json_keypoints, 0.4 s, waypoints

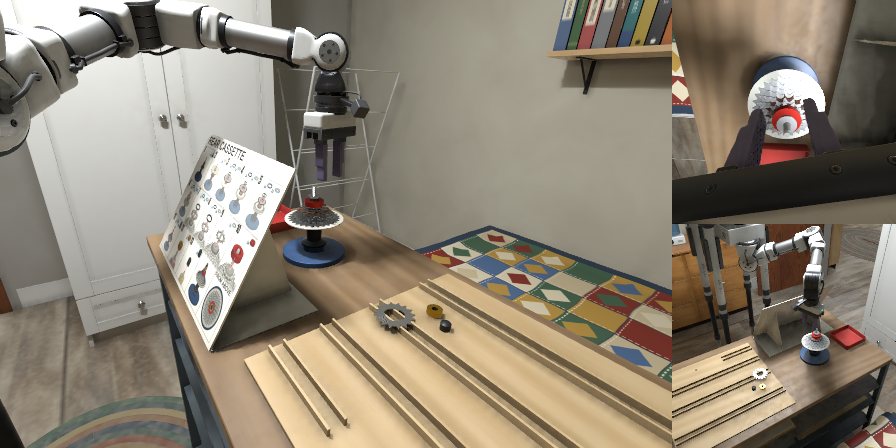R 753 13 210, 0 0 -100, -96 -26 0, 40. Base. Camera 345 -548 377, 56 74 -38, 80 -60 3
{"arm": {"points": [752.2, 13.5, 330.0, 781.4, 20.9, 210.0, 723.6, 5.1, 210.0]}, "base": [0.0, 0.0, 0.000]}

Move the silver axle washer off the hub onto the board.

{"arm": {"points": [745.7, 63.4, 317.0, 774.6, 71.4, 197.0, 717.2, 54.3, 197.0]}, "base": [0.5, -0.3, 0.000]}
